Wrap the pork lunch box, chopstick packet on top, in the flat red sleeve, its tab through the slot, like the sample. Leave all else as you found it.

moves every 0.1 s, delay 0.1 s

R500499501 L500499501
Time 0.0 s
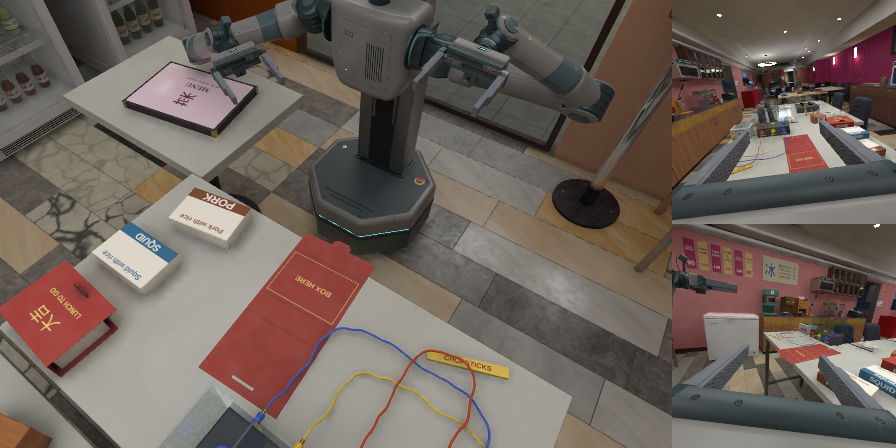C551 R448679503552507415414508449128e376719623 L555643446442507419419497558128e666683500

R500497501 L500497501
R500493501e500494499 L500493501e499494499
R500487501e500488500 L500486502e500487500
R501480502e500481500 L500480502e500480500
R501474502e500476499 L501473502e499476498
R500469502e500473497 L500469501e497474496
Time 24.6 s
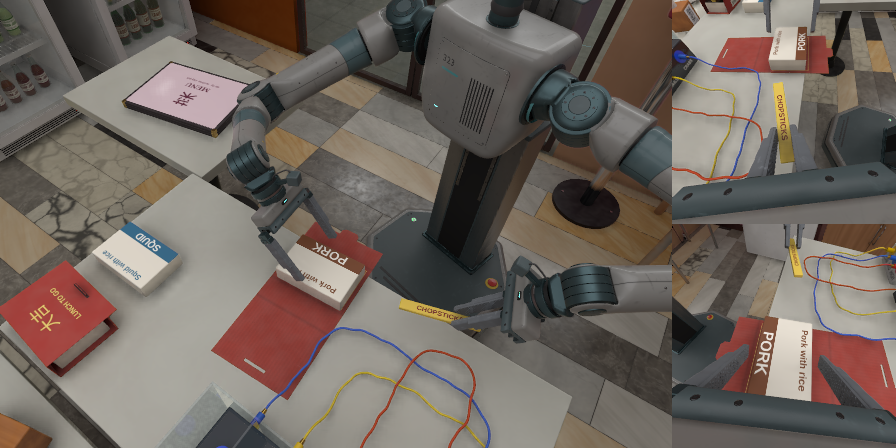C551 R488713396550580466449496414127e449685498 L559712357442579520532499595023e685647348

R494496533482496507500e498518555 L443499532500506501500e436538472
R494499534480496507500 L443500532499506500500e431536475
R495500535479496507500 L443501532499506500500e429534479
R494500535479496507500 L443501531500506500500
R494500536479496507500 L443500531500506501500
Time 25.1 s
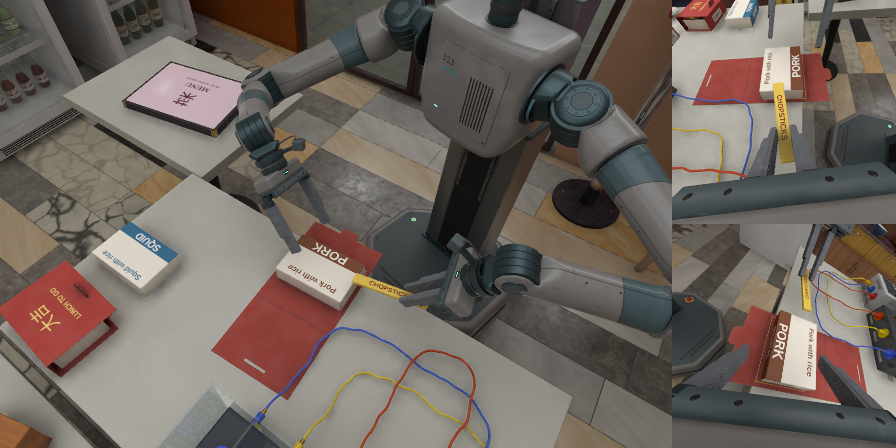C551 R485711409545572447456467417127e448690522 L534712370444579525541500591023e658664336

R494500536479496507500 L443500531500506501500
R495500536479496507500 L444501531499506501500
R495500536479496508500 L445502531499506500500
R495499536479496508500 L449504529500505500500
R495499536478496507500 L455507525e444512506
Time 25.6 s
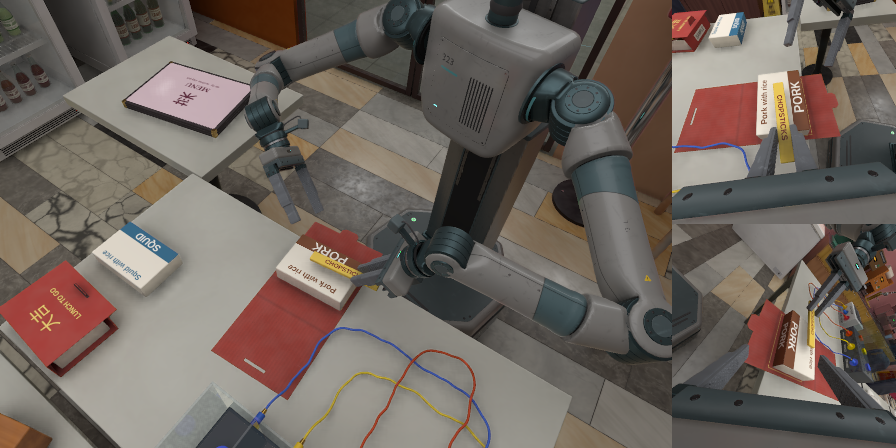C551 R482712424541557429466438430127e453695551 L509713383446579530549500587023e627674333

R497501534478496507500 L466510519500502501500
R497503530479496507500 L477512512
R499510520479496508500 L488511506
R499517510479497508500 L496508503
R501524501479497508500 L499504501
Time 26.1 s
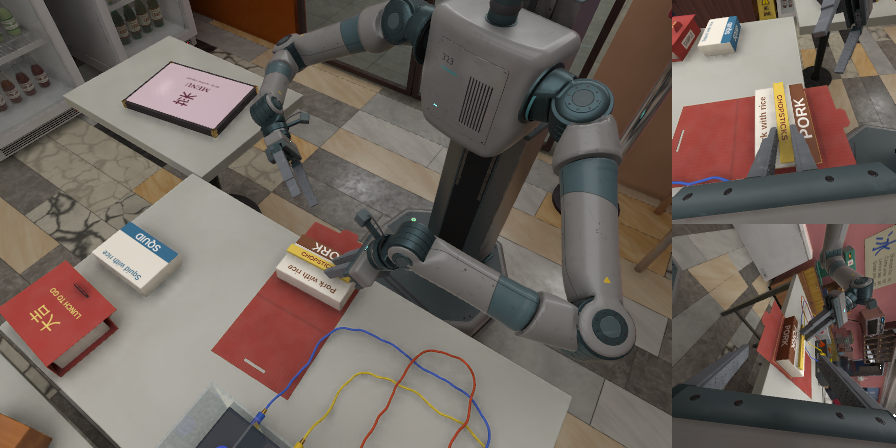C551 R480714437541537416477415452127e465696576 L497717389447578532551500586023e610679335

R502528496479497508500
R503529493479496508500
R503529493481497507500
R503523494484498506500
R503516496489499505500 L501499500500500500515
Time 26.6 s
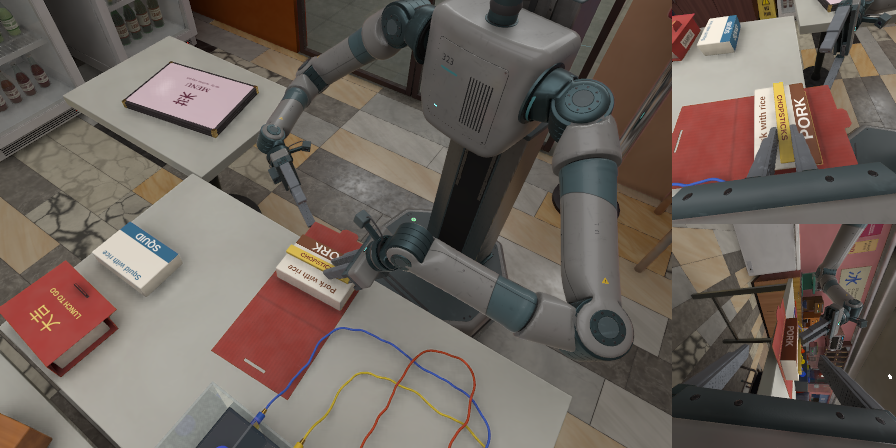C551 R481726435542514410489403479127e481715575 L497718389446578532551500586023e610680336

R502508498494499503500
hold
hold
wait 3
R501499500 L502499500
R501499499 L502499499
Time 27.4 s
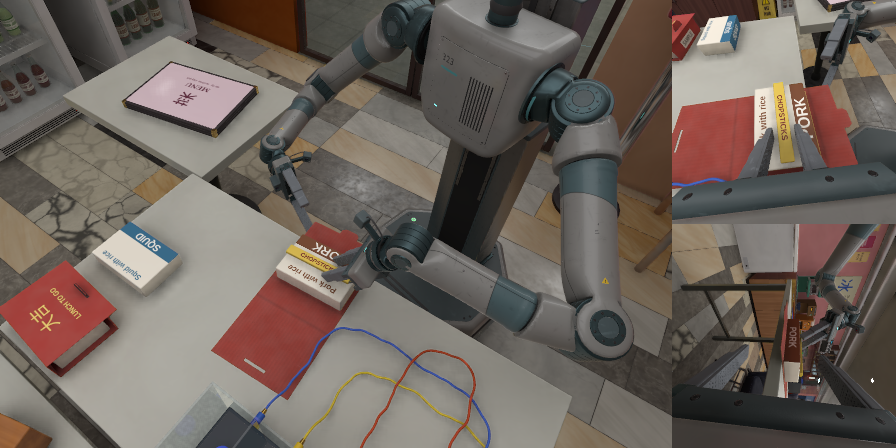C551 R481729434543509410492401487127e488723572 L497718389447578532551500586038e610680336

hold
hold
hold
R502500498500500500460 L503494500
R504500494500500500460 L504488498
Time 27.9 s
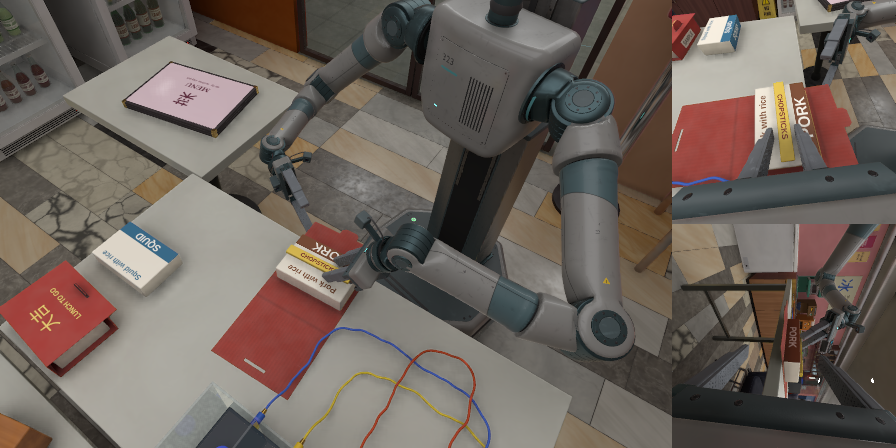C551 R481729434543509410492401486122e488723572 L497718389447578532551500586038e610680335

R506500489500500500460 L504481495
R508500484500500500460 L501479493500500500540
R509500482500500500460 L496483491501499499540
R509501482500500500476 L491489489501499499540
R508501485 L487494488501499499540
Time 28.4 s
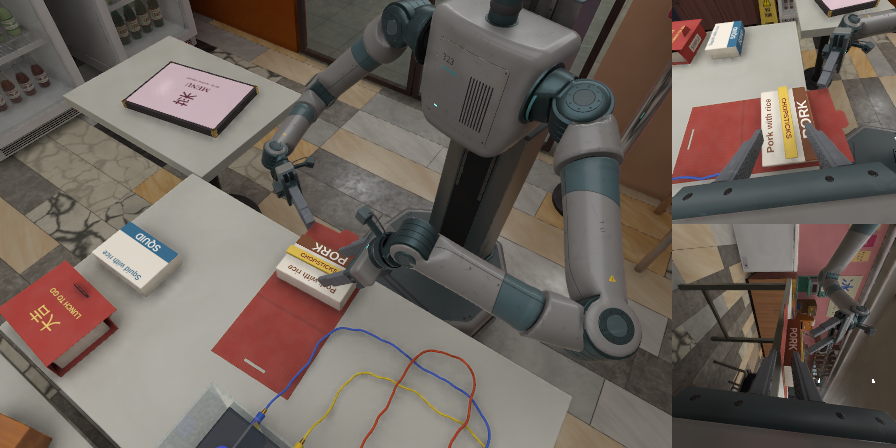C551 R484730428543509410492401486023e487725568 L497711386447578532551499586078e610676334

R506500489 L485497488501499500540
R504500494 L485498488501499500512
R502499498500500500476 L485498487
L485498487
L484498487501499500500
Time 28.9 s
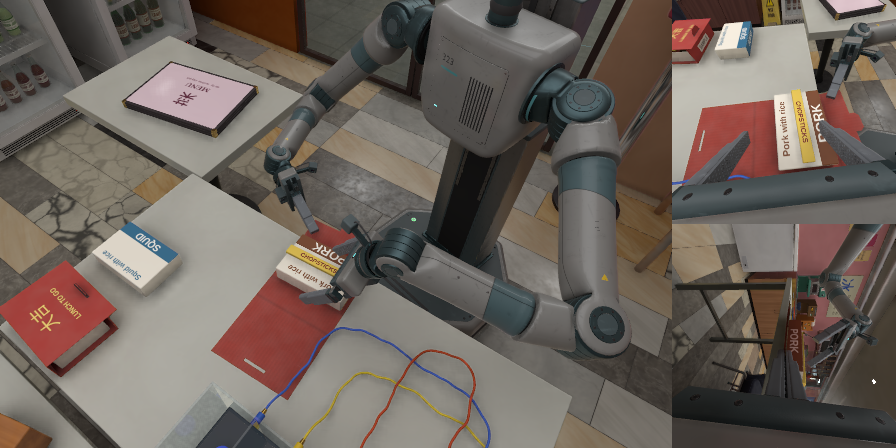C551 R486730424543509410492401486000e487726564 L490710381447578533550497587128e606675335

L484498487501499499500
L485498487
R500499500502500499500 L485498487501499499500
R500498500505501497500e488491501 L485498488
R499497499509501495500 L485498487501499500500
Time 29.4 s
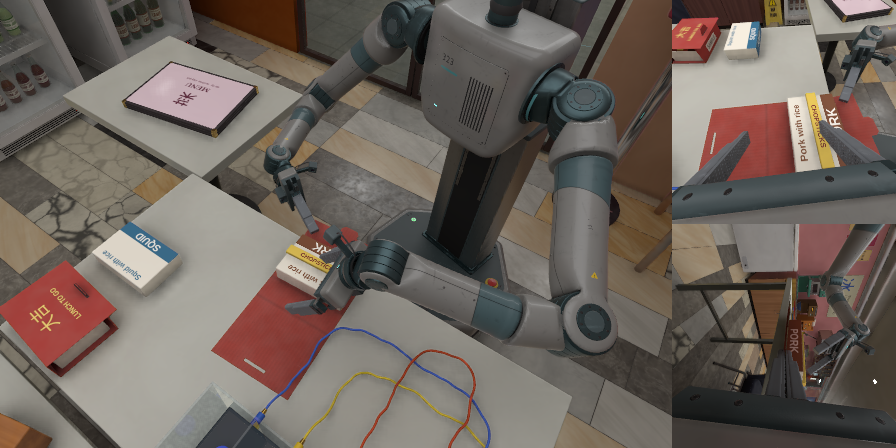C551 R486730424543510410491401485000e487726564 L483710375448578533549495587128e601675335

R498497499513501492500 L485498487
R498496498516501490500 L484498487501499500500
R497496498518502489500 L484497487
R497496498519502489500 L484498487501499500500
R496496498519503489500 L485498487501499500500
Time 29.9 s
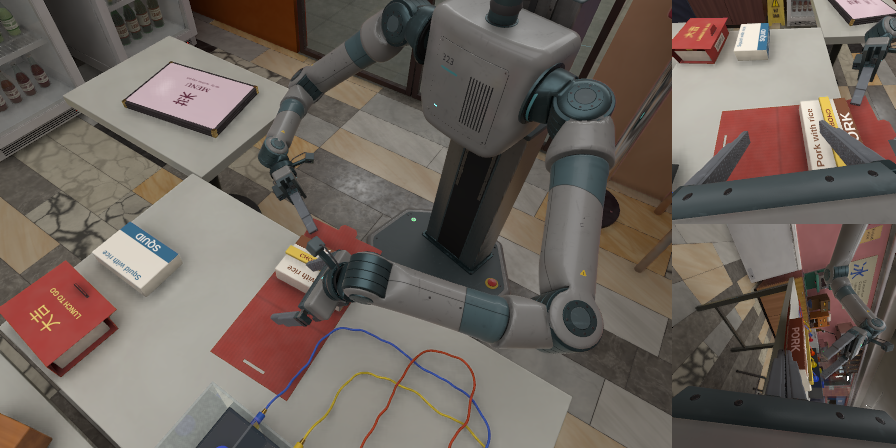C551 R485729423545523414479409465000e476717565 L476709369448578534548494587128e595674337

R496496498519503488500 L485498487
R497497498519502488500 L485498487501499499500
R496497498519502488500 L485498488
R495497498519502489500 L484498487500498499500
R495497497519503489500 L484498487
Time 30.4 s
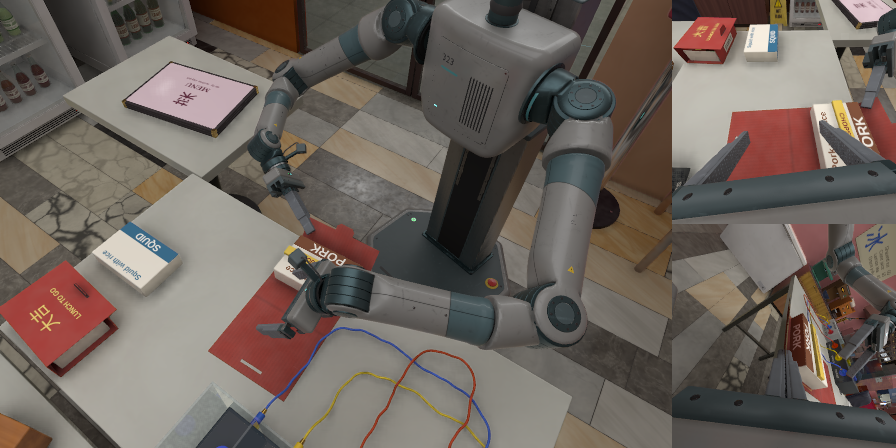C551 R484727422550538422464427442000e465707560 L469709363448578535547492588128e588673338

R495498497519503489500 L484498487501499500500
R496498497519503488500 L485498488501499500500
R496498497519503488500 L485497488501499500500
R495499496519503488500 L485498487
R496499496518502488500 L484499487501499500500
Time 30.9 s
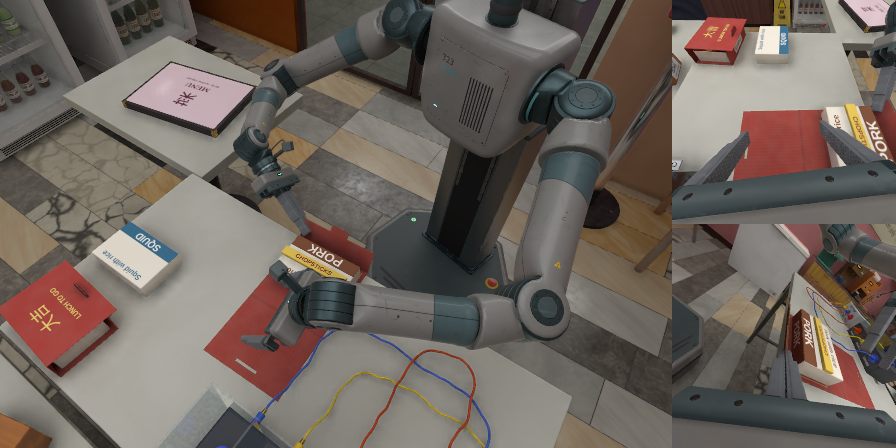C551 R482726421556549433452454426000e457701551 L462709357448578535545490589128e582671340

R495499496518503488500 L484504486501499499500
R495499496518503488500 L482510485502498499500
R495500496518503488500 L479521484502498499500
R497500496517502489500 L478529483502497499500
R497500497513502491500 L481534484502497498500
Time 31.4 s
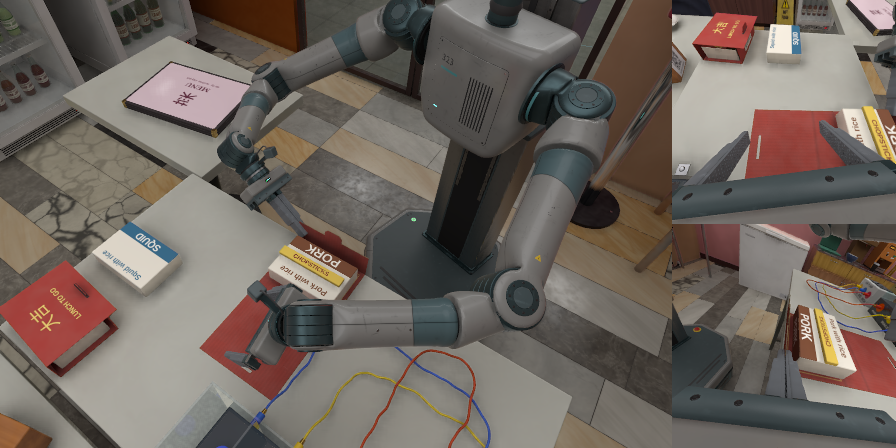C551 R480725419564555447445485418000e452697540 L454713351449578537544487589128e573670345

R498500498509502494500 L486534488
L492527493501499499500
R499500499502501499500 L497519497500499500500
L500509499
hold
